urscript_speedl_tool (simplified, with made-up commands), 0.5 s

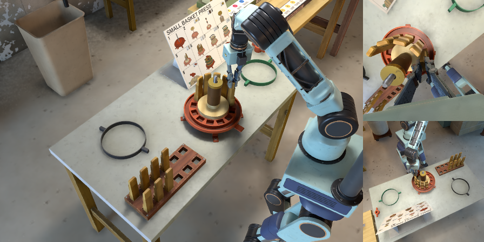R 203 984 1056, -1 100 0, 95 1 32, 11. Base. Camera 1176, 0 76 65, 100 1 0

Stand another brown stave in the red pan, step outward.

speedl(in_tool([0.000, 0.001, 0.009, -0.01, 0.00, 0.00]), a=5)
rq_move(199)
set_base([0.000, 0.000, 0.000])
